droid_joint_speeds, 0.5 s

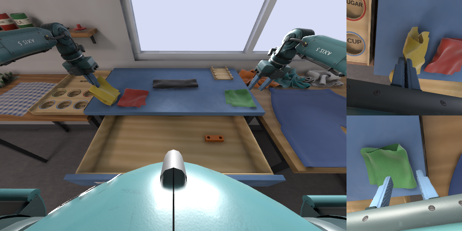R joints 97 49 -98 58 -79 84 7, 583 -404 878, 8 11 -99, 1 -99 -11, 47. L joints 105 45 -113 59 -69 81 9, 585 373 891, 6 -12 -99, -3 -99 12, 3. Torso joints 287. Base. Head 0 49. Camera 108 0 1212, 66 0 -75, 0 -100 0

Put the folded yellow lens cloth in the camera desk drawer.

[0.00, 0.00, 0.00, 0.00, 0.00, 0.00, 0.00, 0.57, 0.19, 0.06, 0.04, 0.17, -0.01, 0.17, 0.14, 0.95, 0.000, 0.000, 0.000, 0.000, 0.00, 0.00]
